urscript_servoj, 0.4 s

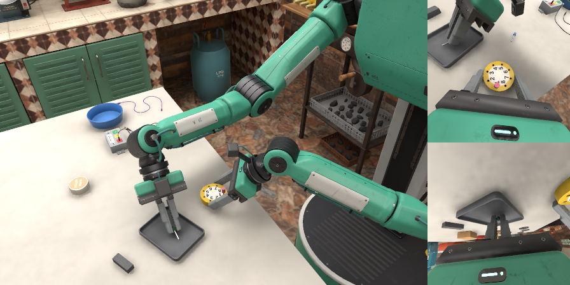R joints 57 4 -15 44 -126 85 109, 809 -89 21, 12 66 -75, -99 17 -1, 8. L joints 44 8 -56 89 -150 61 15, 664 -116 18, 52 -52 -68, -71 -71 0, 69. Torso joints 584. Camera 1008 416 686, -42 -66 -62, -82 57 -5
servoj([0.9899, 0.0660, -0.2695, 0.7662, -2.1906, 1.4816, 1.8964]) # right
rq_move(236) # right
servoj([0.7732, 0.1463, -0.9778, 1.5576, -2.6152, 1.0657, 0.2620]) # left
rq_move(95) # left
set_torso([0.584])

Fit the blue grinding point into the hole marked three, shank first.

servoj([0.9881, 0.0667, -0.2692, 0.7685, -2.1899, 1.4829, 1.8978]) # right
rq_move(199) # right
rq_move(103) # left
